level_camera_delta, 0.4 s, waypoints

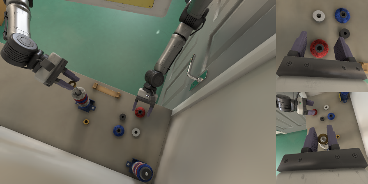R -157 545 227, 77 54 -33, -39 0 -92, 25. L 123 785 197, -28 55 -79, -94 0 33, 67. Base. Camera 841, 13 93 35, 99 -13 0

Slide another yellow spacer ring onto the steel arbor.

R503518500500500500497 L500523501500500500497 B500500500
